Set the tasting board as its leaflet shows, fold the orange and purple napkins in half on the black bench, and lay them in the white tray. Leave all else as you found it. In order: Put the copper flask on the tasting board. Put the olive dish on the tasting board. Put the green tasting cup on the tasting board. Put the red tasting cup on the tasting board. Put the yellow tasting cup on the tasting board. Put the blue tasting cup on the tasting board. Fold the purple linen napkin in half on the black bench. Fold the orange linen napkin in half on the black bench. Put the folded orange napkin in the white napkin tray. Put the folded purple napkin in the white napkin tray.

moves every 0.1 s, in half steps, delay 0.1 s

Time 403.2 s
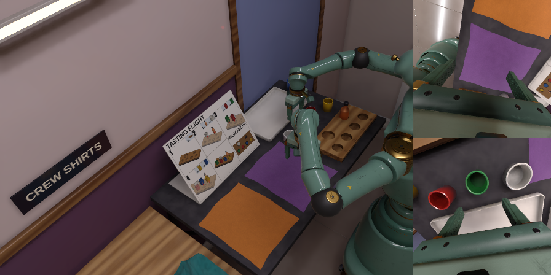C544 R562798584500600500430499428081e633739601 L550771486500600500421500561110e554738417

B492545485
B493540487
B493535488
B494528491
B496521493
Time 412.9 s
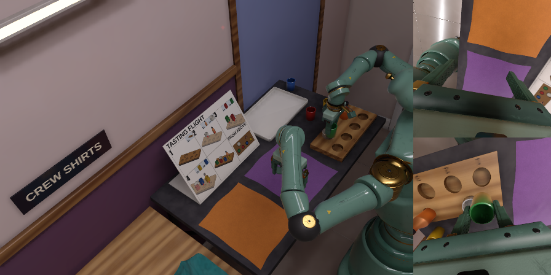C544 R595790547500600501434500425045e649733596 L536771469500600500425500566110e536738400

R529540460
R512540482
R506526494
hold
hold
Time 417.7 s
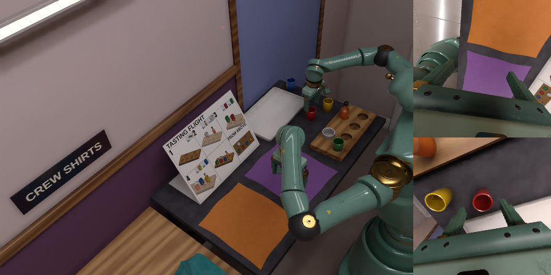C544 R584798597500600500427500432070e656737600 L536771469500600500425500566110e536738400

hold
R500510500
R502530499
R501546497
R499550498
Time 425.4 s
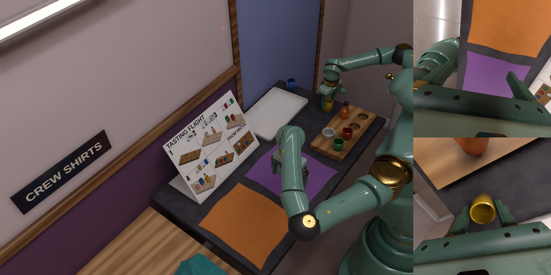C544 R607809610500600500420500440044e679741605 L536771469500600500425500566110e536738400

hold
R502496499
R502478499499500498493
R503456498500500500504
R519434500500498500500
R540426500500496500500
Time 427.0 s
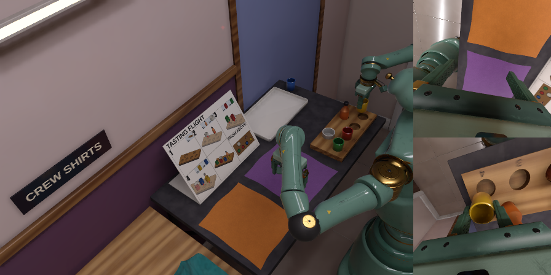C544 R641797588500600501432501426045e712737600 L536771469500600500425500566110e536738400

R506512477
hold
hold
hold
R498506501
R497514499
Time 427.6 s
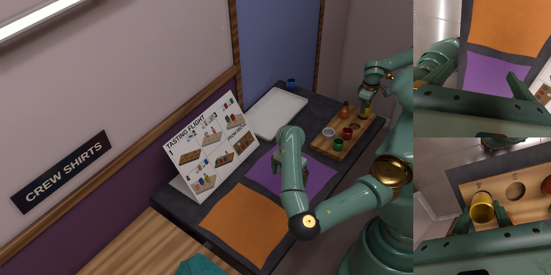C544 R642799584500600500434500425045e713738600 L536771469500600500425500566110e536738400

R499516498
R500516500
R500516500
R500516500
R502516499
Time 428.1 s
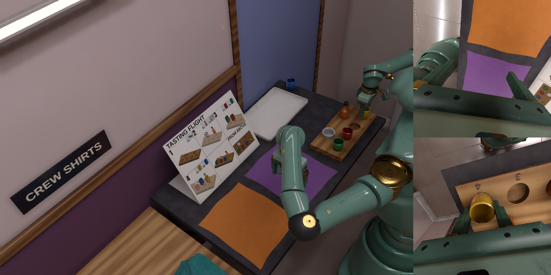C544 R642804584500600500434500425045e712740601 L536771469500600500425500566110e536738400

R502516499
hold
hold
hold
R500506500500500500519
hold
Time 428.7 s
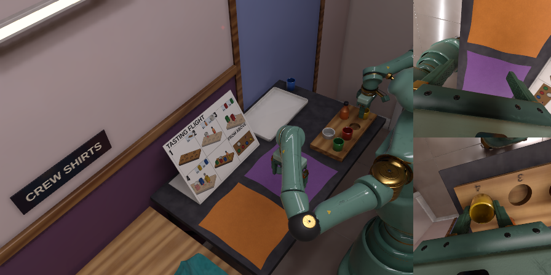C544 R642806584500600500434500425045e712740601 L536771469500600500425500566110e536738400

hold
hold
R502486499
R502466499
R501444509500504500500
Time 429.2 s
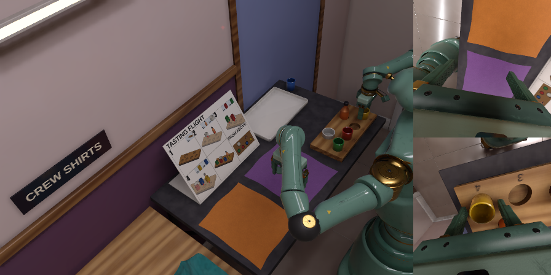C544 R642806584500600500434500425064e712740601 L536771469500600500425500566110e536738400

R500428529500510500500
R498438556500520500500
R497466580499528498500
R496490598499534498503
R496500600500536500500
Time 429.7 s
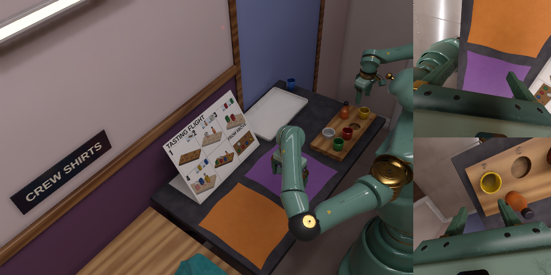C544 R641792595500600500424500435064e714737600 L536771469500600500425500566110e536738400

R496502600501536502500
R496500600503536501500
R497500602502536499500
R497502602502536499500
R495502603502534499503
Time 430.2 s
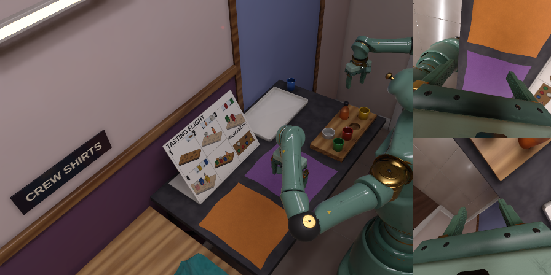C544 R640792622500600499407500463067e710737601 L536771469500600500425500566110e536738400

R495502603503534501500
R496504600503536501500
R496508600503536501500
R497518580503528501500
R499532546502516499500
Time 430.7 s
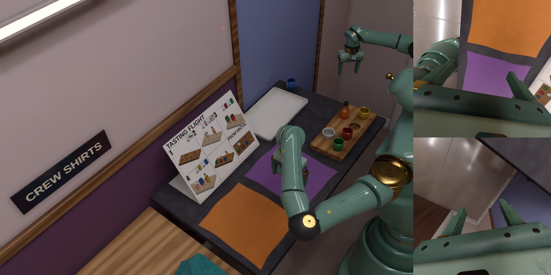C544 R639793651500600499400500498070e696736604 L536771469500600500425500566110e536738400

R500532519502506499500
R500516507
hold
hold
hold
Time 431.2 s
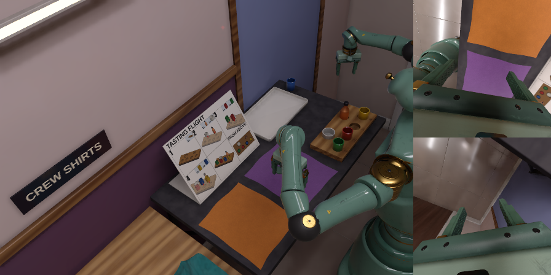C544 R639798656500600499400500502070e690739605 L536771469500600500425500566110e536738400

B501501501
B503501502
B507502504
B511504507
B514505509
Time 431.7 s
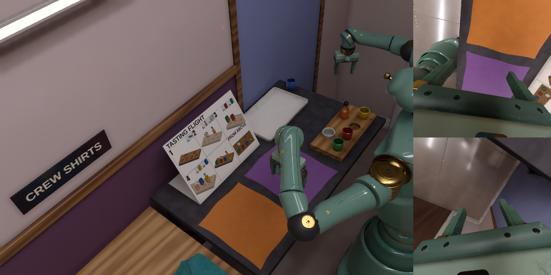C544 R635798656500600500400500501070e688739606 L534771469500600500425500566110e535738400

B517506511
B519507513
R500500500 B521508514
B524509515
B525509516
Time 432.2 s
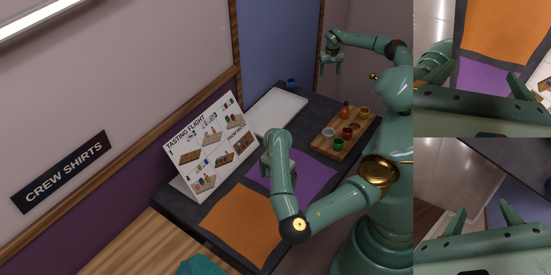C544 R616798659500600500400500497070e673739610 L524771467500600500422500562110e529738398

B525509517
B525509517
B525509516
B524509515
B522508514
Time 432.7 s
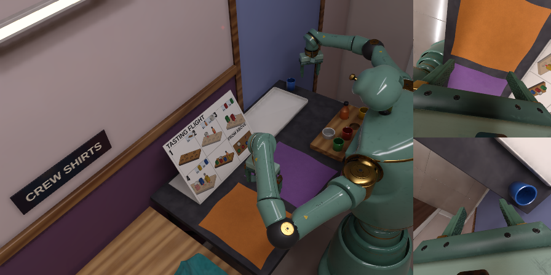C544 R594798660500600500400500491070e651739616 L512771464500600500418500558110e520738395

B520507513
B518506512
B514505509
B511504507
B507503505
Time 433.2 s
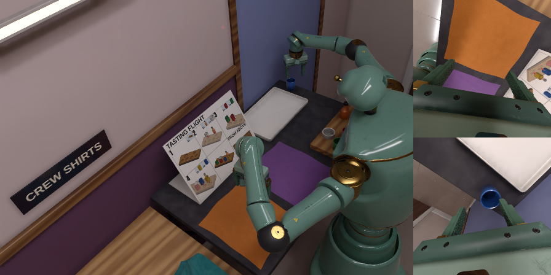C544 R574798661500600500401500486070e634739619 L501771461500600500416500554110e513738393

B504502502
hold
hold
hold
hold
R495520493
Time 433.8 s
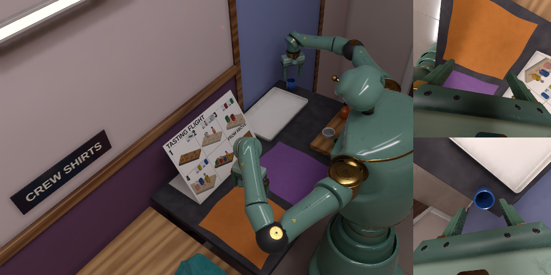C544 R571798661500600500401500486070e630739620 L500771460500600500415500553110e512738392

R492542491
R492550492
R498544496
R502526499
hold
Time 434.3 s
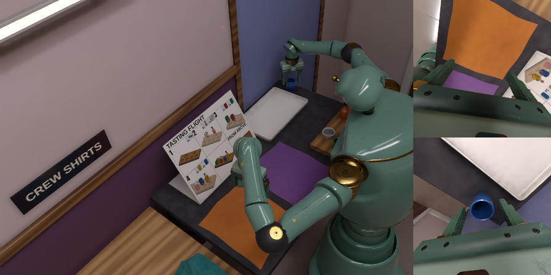C544 R570808660500600500401500486070e629743620 L500771460500600500415500553110e512738392

R500500500
R499500498502500499469
hold
hold
hold
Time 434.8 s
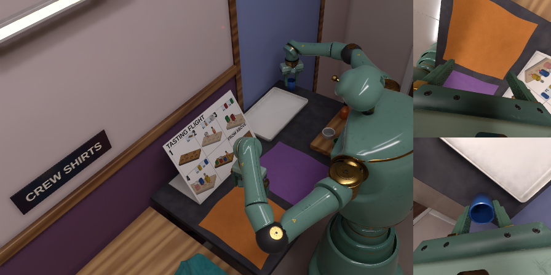C544 R570809660501600500401501486044e629744620 L500771460500600500415500553110e512738392

R502494499
R503476497500498500494
R507456491500496500500
R519442468498490501500
R533436445498482501500
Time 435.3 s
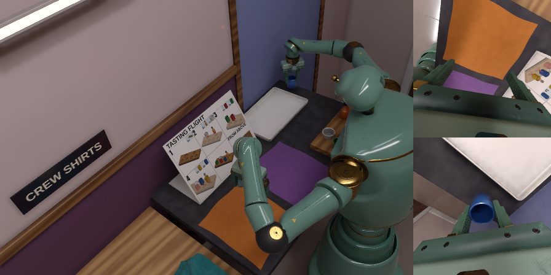C544 R570804659500600501401501484044e631741620 L500771460500600500415500553110e512738392

R543438429500474500500
R549444422500472500500
R548448420497472499500
R548448420497472499500
R548448420499472498500
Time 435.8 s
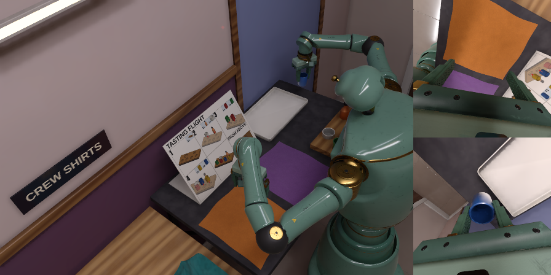C544 R582787639499600501408500461044e651736619 L500771460500600500415500553110e512738392

R548448420499472498500
R548448418497472497500
R546454424497472497500
R536470441499478498500
R525488461499486498500
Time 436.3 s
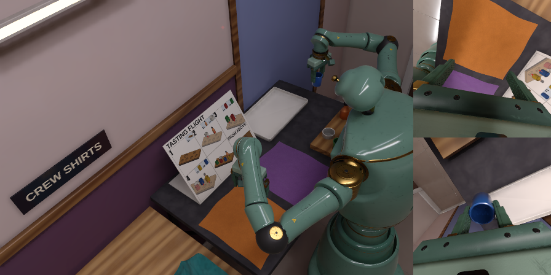C544 R593775620500600501420500441044e664736615 L500771460500600500415500553110e512738392

R513498479
hold
hold
hold
B498502499
B493506496
